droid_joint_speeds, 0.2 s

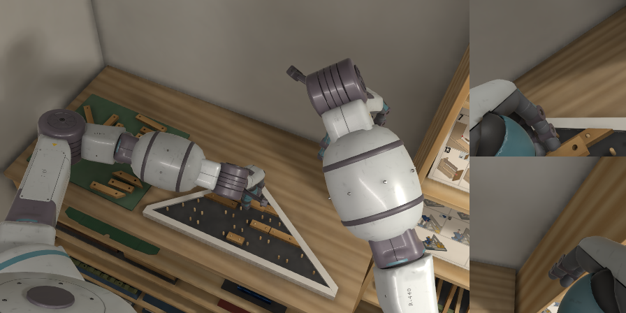R joints 109 16 -60 88 60 -107 60, 717 60 569, 0 0 -100, 100 0 0, 119, tips 21 -14 152, 30 130 154, 6 130 155. L joints 80 58 -85 111 38 -78 87, 686 305 82, 0 1 -100, -89 -46 0, 19, tips 22 -36 153, 34 -75 155, 9 -76 155. Torso joints 554. Base. Camera 54 -342 1391, 41 48 -78, 78 -62 3

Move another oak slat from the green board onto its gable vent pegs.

[0.00, 0.00, 0.00, -0.01, 0.00, 0.01, -0.01, 0.00, 0.000, 0.000, 0.000, 0.000, 0.000, 0.000, 0.000, 0.000, 0.000, 0.00, -0.05, 0.01, -0.04, 0.00, 0.04, -0.06, 0.97, 0.000, 0.000, 0.000, 0.000, 0.000, 0.000, 0.000, 0.000, 0.000, 0.000, 0.000, 0.000, 0.00]
